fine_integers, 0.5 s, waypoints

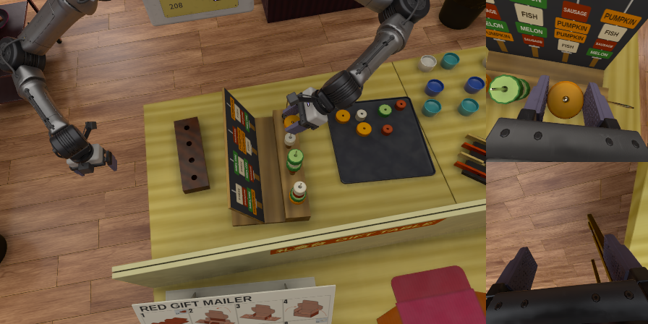R 377 -413 88, 0 0 -100, 0 100 0, 94. L 397 203 218, -5 -67 -74, -100 8 0, 48. Base. Camera 877 36 1047, -41 1 -91, 15 99 -5
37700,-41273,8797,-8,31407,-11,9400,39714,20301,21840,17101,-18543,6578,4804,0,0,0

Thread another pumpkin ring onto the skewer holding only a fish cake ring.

37638,-41314,8814,-8,31413,-15,9400,39591,20254,14607,17132,-18545,6595,4277,-13,-2,4
